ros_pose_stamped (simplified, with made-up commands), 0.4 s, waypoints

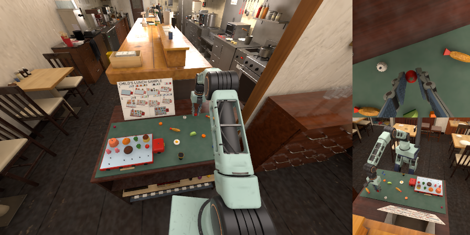R 673 48 85, 1 0 -100, 18 -98 0, 25. Base. Camera 1 142 707, 70 6 -71, 8 -100 0
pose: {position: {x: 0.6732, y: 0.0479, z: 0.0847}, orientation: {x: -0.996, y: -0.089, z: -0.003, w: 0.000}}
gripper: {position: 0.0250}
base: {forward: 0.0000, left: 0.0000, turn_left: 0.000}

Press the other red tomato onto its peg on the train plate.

pose: {position: {x: 0.5651, y: 0.1469, z: 0.1035}, orientation: {x: -1.000, y: -0.016, z: 0.002, w: -0.001}}
gripper: {position: 0.0002}
base: {forward: -0.0001, left: 0.0002, turn_left: 0.000}
